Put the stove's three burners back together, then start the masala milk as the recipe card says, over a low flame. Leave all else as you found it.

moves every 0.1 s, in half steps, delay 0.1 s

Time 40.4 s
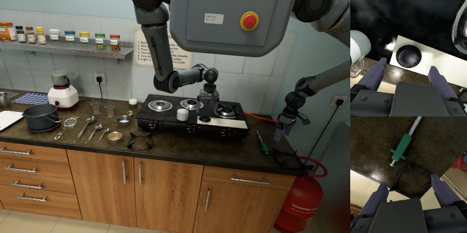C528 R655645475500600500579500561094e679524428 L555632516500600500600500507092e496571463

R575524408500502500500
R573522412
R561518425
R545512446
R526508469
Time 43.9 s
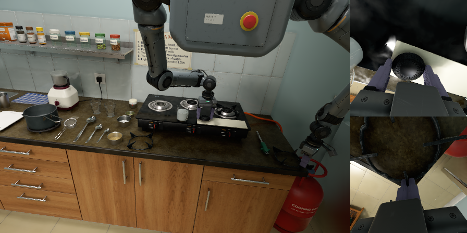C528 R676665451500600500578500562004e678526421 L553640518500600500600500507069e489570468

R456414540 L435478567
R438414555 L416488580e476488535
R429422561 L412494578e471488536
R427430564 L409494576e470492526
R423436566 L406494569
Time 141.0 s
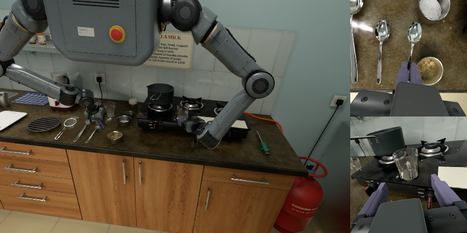C528 R527635496473521594596500527094e578555425 L406658495512591539598496479007e326564457

L497568501
L500544500
L500520500
L500506500
hold
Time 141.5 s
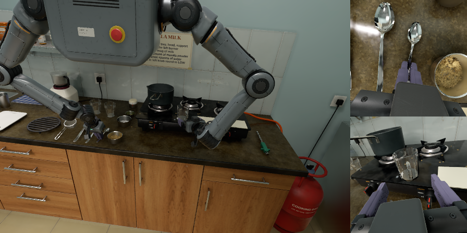C528 R527635496473521594596500527094e578555425 L405672495509591541598500479007e331568455

hold
L500500500502500501523
hold
hold
hold
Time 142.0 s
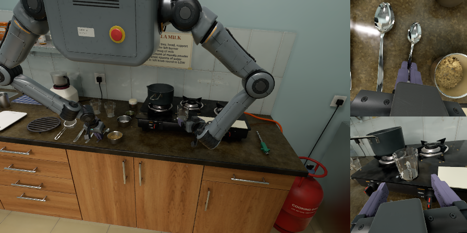C528 R527635496473521594596500527094e578555425 L405672495508591541598500479007e331568455

hold
hold
hold
hold
hold
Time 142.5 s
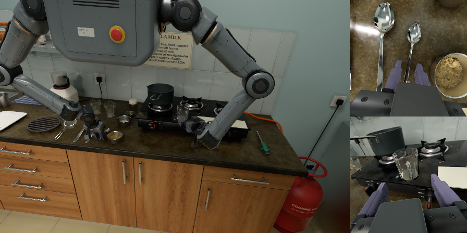C528 R527635496473521594596500527094e578555425 L405672495508591541598500479030e331568455

hold
L500490500
L499466502
L482450495
L448450484500496500500
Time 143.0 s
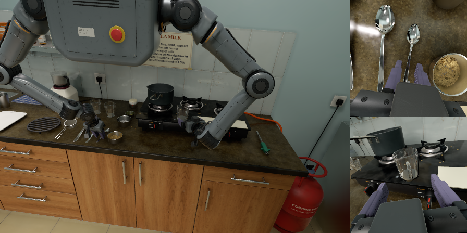C528 R527635496473521594596500527094e578555425 L405668495509591541598500479030e330567455

L428462477500492500500
L436478480501494498500
L460490487501496498500
L482498495
L496500499
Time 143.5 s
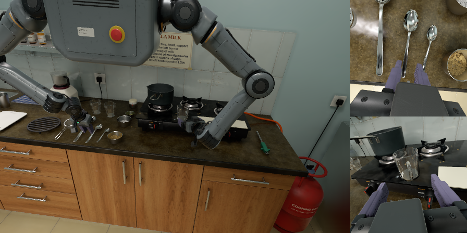C528 R527635496473521594596500528094e578555425 L390659490507591542599500484030e318555454

hold
hold
L501522513500498500500e509512511
L501542527500496500500
L502546533
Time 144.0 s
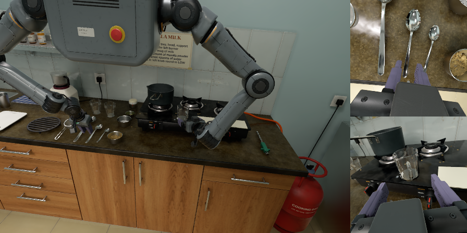C528 R527635496473521594596500527094e578555425 L390661491507591542599500484030e319556454

L502540528499498502500
L502532521
L503524517500500500500
L500512510
hold
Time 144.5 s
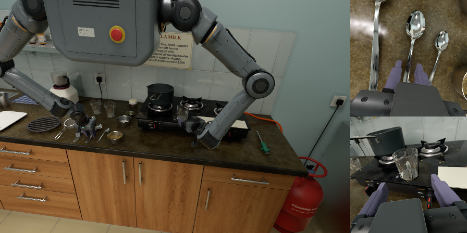C528 R527635496473521594596500527094e578555425 L391672498506591542599500486030e324562456

hold
L500500500500500500470
hold
hold
hold
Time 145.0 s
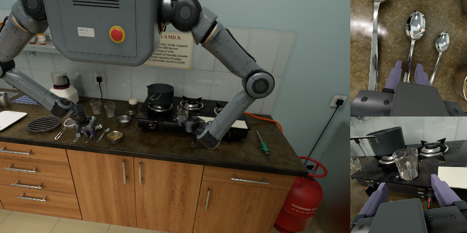C528 R527635496473521594596500527094e578555425 L391672499506591542599500486030e324562456

hold
hold
hold
hold
hold
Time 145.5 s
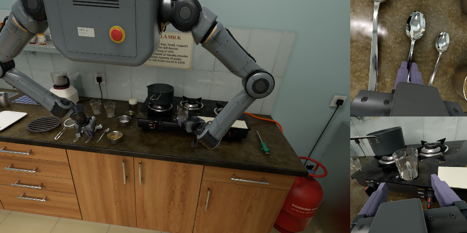C528 R527635496473521594596500527094e578555425 L391672498506591542599500486009e324562456

hold
L500476500
L502452501498498499500
L514434507490492490500
L530430516482486480500e471458524
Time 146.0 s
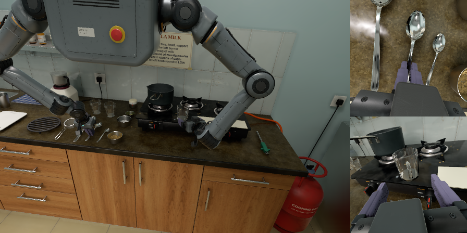C528 R527635496473521594596500527094e578555425 L391667498506591541599500487009e322559457

L541440521473480472500e479464537
L547456523468476468500e493482539
L549464524467474467500
L550464522465474466500
L550466522462474467500
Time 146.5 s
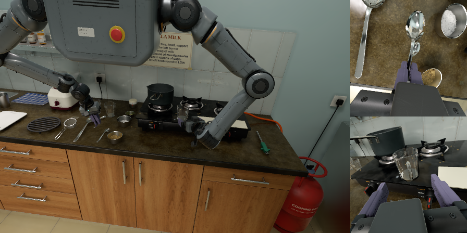C528 R527635496473521594596500527094e578555425 L403651504526595520595472512009e319553466

L551466525462474467500
L552468526465474466500
L551470525465474466500
L552474526465474466500
L551474528467474467500
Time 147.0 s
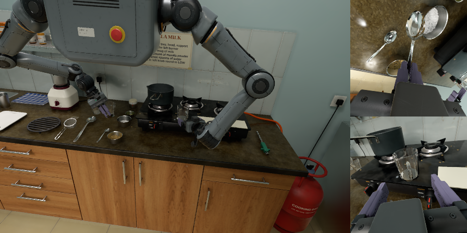C528 R527635496473521594596500527094e578555425 L417642511553585498576454547009e324557472

L551474528467474467500
L550476527467476467500
L545478526470478470500
L539480524475480476500
L529486518481484482500
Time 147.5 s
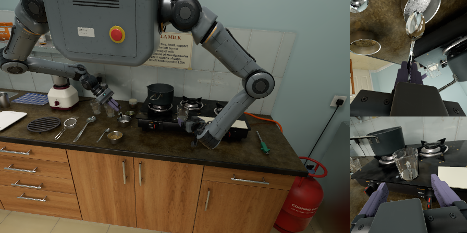C528 R527635496473521594596500527094e578555425 L429636518575566490550454573009e330563475

L519492511487490486500
L508496506495494494500
hold
hold
hold
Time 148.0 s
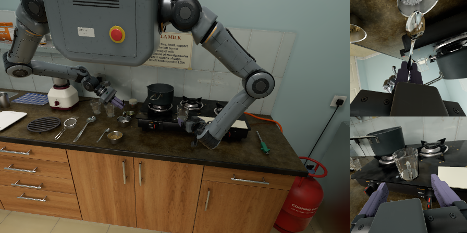C528 R527635496473521594596500527094e578555425 L434634521582557491539458582009e333566474

L500520500
L501542498
L501548498
L500546500
L499534502
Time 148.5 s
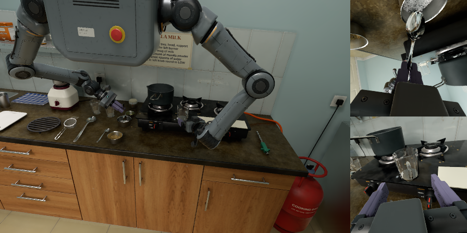C528 R527635496473521594596500527094e578555425 L434641520582557491539458582009e335568475

L499522497503500502500
L500518490515502510500
L501522481530504520500e482492480
L501524481533506525500e482492480
L497522486529506525500
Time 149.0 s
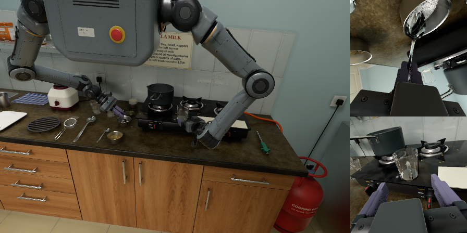C528 R527635496473521594596500527094e578555425 L434649518575566498546450574009e335569472

L496522492525504527500
L496522495522504528500
L497518498519504525500
L496516502515502525500
L497516505512500525500
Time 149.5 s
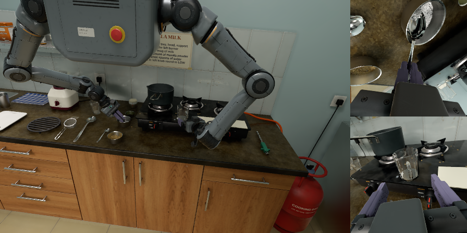C528 R527635496473521594596500527094e578555425 L433655516557581511561449560009e335570469

L500516507510500524500
L503516502512500525500
L504514498513502526500
L505512493512504525500
L505508496512504525500
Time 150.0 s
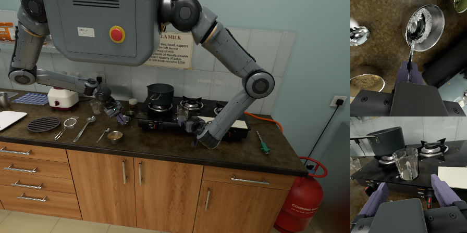C528 R527635496473521594596500527094e578555425 L433659517536591520573459554009e341574470

L505504496513504523500
L502504497514504522500
L501504496512504521500e515504517
L501502496511504522500
L499500497514508522500
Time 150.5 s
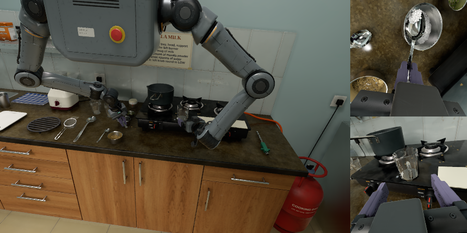C528 R527635496473521594596500527094e578555425 L434661516517594530583470547009e346576473

L497500493515514520500
L491500492518520527500
L490498490521526534500
L490488490522532539500
L483476493520536538500
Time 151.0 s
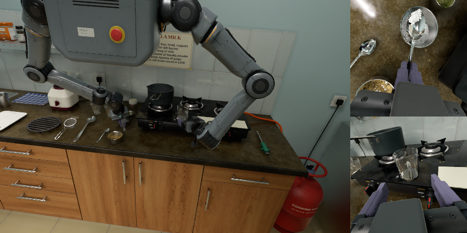C528 R527635496473521594596500527094e578555425 L432660514500590544596487526009e352571491

L478468500513536523500
L477460506507538507500
L479446510504544501500e470420564
L486430517504550501500e466406564
L502414526502550501500e451410539
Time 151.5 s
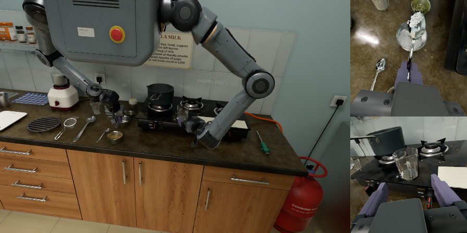C528 R527635496473521594596500527094e578555425 L427650514505584554600500492009e351558507

L516404530500548500500e437426507
L531398536500546500500e436446487
L539396542500544500500e456454494
L550402547500540500500e491460516
L561412549500536500500e526460540
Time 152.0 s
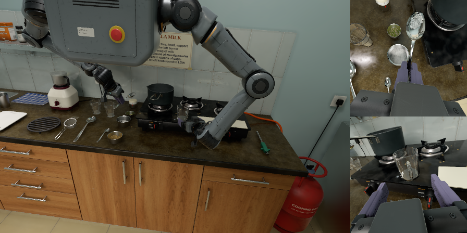C528 R527635496473521594596500528094e578555425 L434621525530584546584500445009e338536513

L580434550497530501500e564470556
L595458553496522502500e588482563
L606476551498516503500e603492559
L603486544498510503500e604496547
L581492534499506502500e582498530
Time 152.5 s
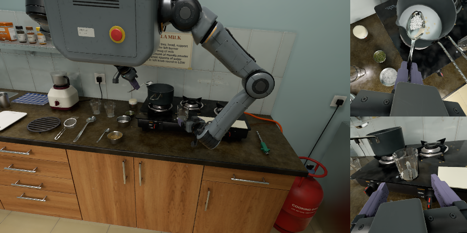C528 R527635496473521594596500527094e578555425 L458608538538585536569501427009e360531527

L555496523500504500500e552498516
L526498511500504500500e524500507
L509498504
hold
hold
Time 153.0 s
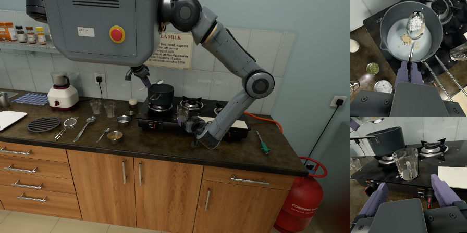C528 R527635496473521594596500527094e578555425 L468607543538586535566501425009e368531530

hold
hold
L504502498491494492500
L509504494481486482500
L514506487470482472500
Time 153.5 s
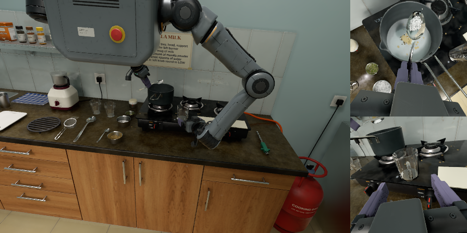C528 R527635496473521594596500527094e578555425 L469608542541586532569494428009e365533528

L520506482462478464500
L524504483457474461500
L525502485456472458500e461534468
L523498487456472458500e463536465
L522494489456474458500e467542460
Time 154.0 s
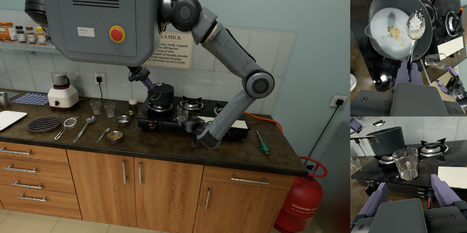C528 R527635496473521594596500527094e578555425 L474609539561578515573452452009e357541522

L523492491458474459500e474542460
L519492496460474460500
L518490498458474459500
L516490499455474459500
L516486501455474459500
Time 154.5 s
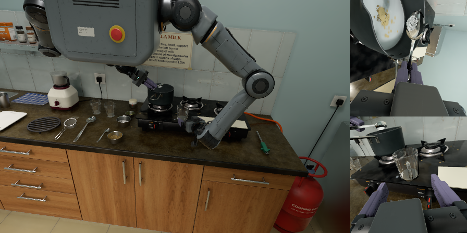C528 R527635496473521594596500527094e578555425 L480606537586550506550414502009e350555509

L515486506458472459500
L512486508460472460500e499544456
L509488508460474463500
L505490511467480470500
L503494507479486478500
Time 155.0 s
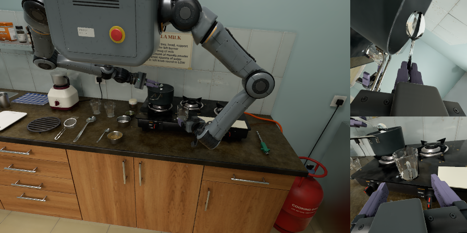C528 R527635496473521594596500527094e578555425 L483603539597520515511412546009e350566497

L501496503489492488500
L497496501
L482486498500502500500
L464474492501506503500
L437464486502512504500
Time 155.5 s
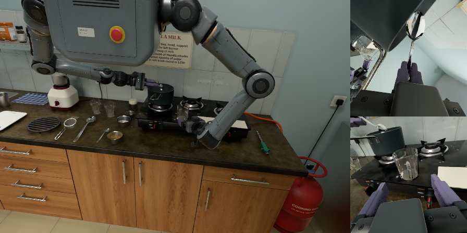C528 R527635496473521594596500527094e578555425 L481600539597514517503415553009e346565495

L415462478504518505500
L400476472504524505500e423430496
L393494468503530507500
L390512466503532507500
L393526465504534508500
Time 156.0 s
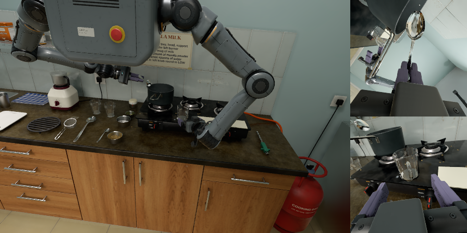C528 R527635496473521594596500528094e578555425 L456594532598519498518414548009e327548492

L403552468506538509500
L416574474505540511500
L427588476503540509500
L431594477503540509500e542494558
L434596476505540511500e556494567
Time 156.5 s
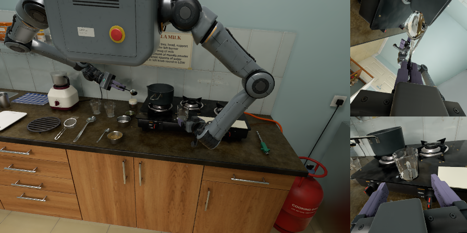C528 R527635496473521594596500527094e578555425 L433610525591527469538415536009e327544497

L436596480506538509500e567498568
L448598484504530508500
L464594489503520507500
L482576495502512504500
L496554499
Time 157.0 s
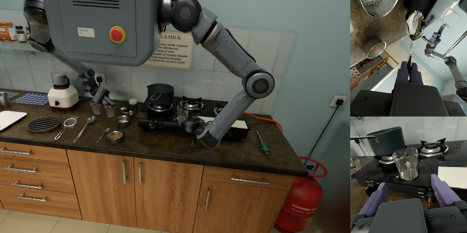C528 R527635496473521594596500527094e578555425 L418635520577534445552417520009e345546512

L500528500
L500510500502500501500
hold
hold
L500522500
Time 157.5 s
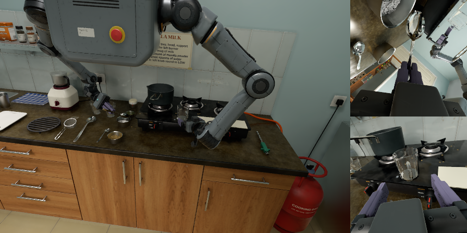C528 R527635496473521594596500527094e578555425 L418643520575536444553417518009e351550514

L498544499
L501548498
L502544501
L500532500
L501520498502500501500
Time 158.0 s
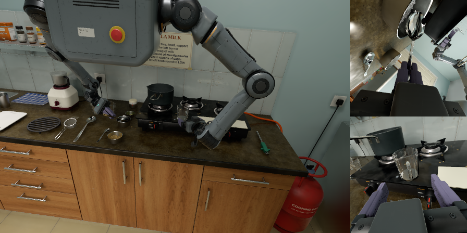C528 R527635496473521594596500527094e578555425 L418652520575535444553417518009e361556514

L500514500509500504500
L503510499519500508500
L500508500523500509500
L499506502523500509500
L502506501522500510500
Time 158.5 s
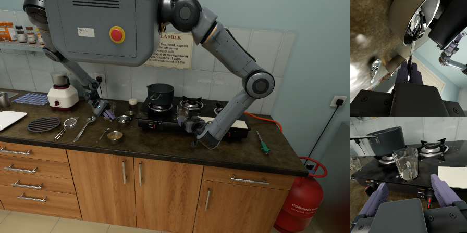C528 R527635496473521594596500527094e578555425 L418656519573545449557418508009e356556512

L503504502520500514500
L502504504518498512500
L501502503515498513500
L499502502514496515500
L501502503514496515500
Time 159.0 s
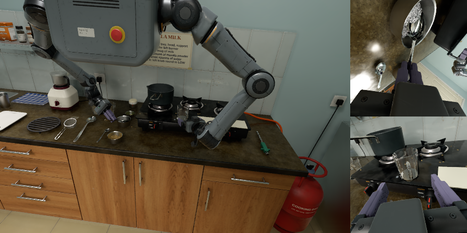C528 R527635496473521594596500528094e578555425 L418658520567562459566425495009e346552509

L502500501513494516500e481484496
L503498502510494517500
L503500502510492517500
L503500499509492518500
L503498499506490519500
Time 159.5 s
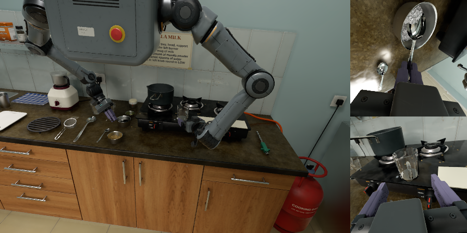C528 R527635496473521594596500527094e578555425 L419658520557577472579439491009e340548507

L503498502506488519500
L504498501504486519500
L506500499505488521500
L505506496514494515500
L503512492524500511500
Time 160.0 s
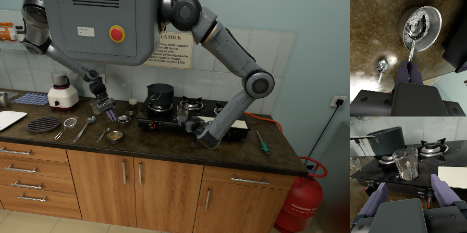C528 R527635496473521594596500527094e578555425 L420658521545587481589454497009e339547507

L500512490526502511500
L500508493526502508500
L499504497526504508500e493502493
L498504496524506507500
L499502497523506509500
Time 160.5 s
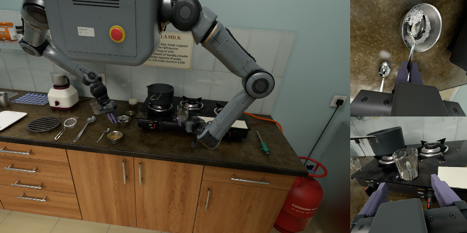C528 R527635496473521594596500527094e578555425 L420660519535593503593466484009e337549504

L499502494523504509500
L498500496524506507500
L495500497524510507500
L496500495529512510500
L498498496537512513500e505512493
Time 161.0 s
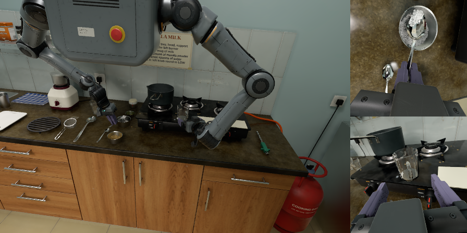C528 R527635496473521594596500527094e578555425 L419661518529593523593478471009e335551500

L497488493542514517500
L496480492540514516500
L495486494525508510500
L498494499509504504500
hold
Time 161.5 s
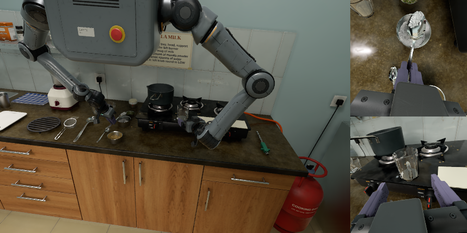C528 R527635496473521594596500527094e578555425 L418658516522586547591500458009e338554500

hold
hold
hold
L498478506504508498500
L499454512507516497500
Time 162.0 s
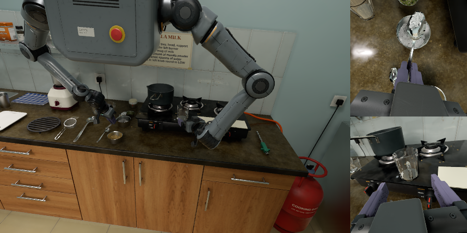C528 R527635496473521594596500527094e578555425 L419657516523585547590500457009e337552500

L509426523508522496500e458460493
L522406528506526495500
L534398531504524498500
L545402533500518500500
L551404532498516499500e507452536
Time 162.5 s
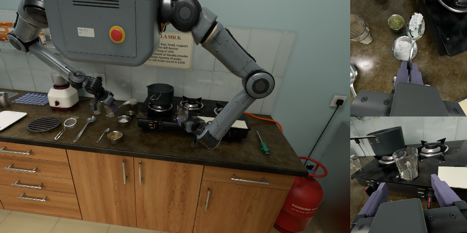C528 R527635496473521594596500527094e578555425 L424634523535582545579500439009e328540502

L553406532498516499500
L561416535499514502500
L573430538498512503500
L588448538498510503500e590484577
L595466541497506505500e609488578
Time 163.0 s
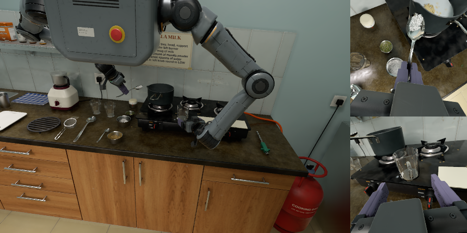C528 R527635496473521594596500527094e578555425 L441612532540583539570500429009e341531518

L601482540495504504500e614496564
L600488538496504502500e608500548
L580494528498504503500e585502532
L556494521e560500519
L528496512e530498509
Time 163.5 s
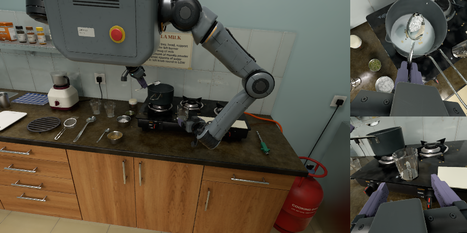C528 R527635496473521594596500527094e578555425 L466608542538586535567500426009e367531530

hold
hold
hold
hold
hold
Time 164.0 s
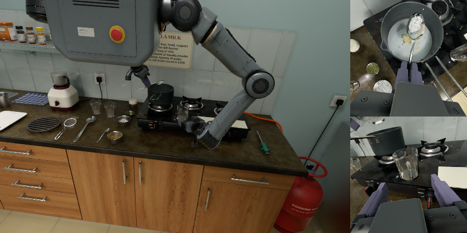C528 R527635496473521594596500527094e578555425 L468607543538586535567500426009e368531530

R483504496494506498460 L505504496491494492500
R464510489488512499460 L510506492481488482500
R439518480481518499460 L514506487470484472500
R420522474475524497460 L519506484463478465500
R409526469471528497460 L521502483458474462500
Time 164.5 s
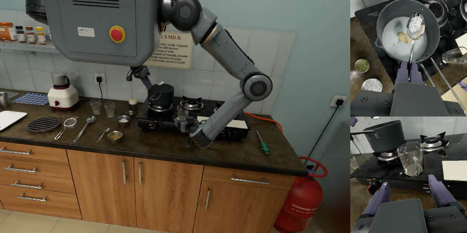C528 R520637494481529594598501519076e575558423 L470608541546585526572482433009e363534527

R404528470468528497469 L523500484455474459500
R401530478471526497500e409564459 L523498487456474458500e463536465
R405530490475524497500e391560447 L522496489456472458500
R412532508481516499500e393554465 L520492492457472461500
R423532524488510499500e407546497 L519492496458474462500
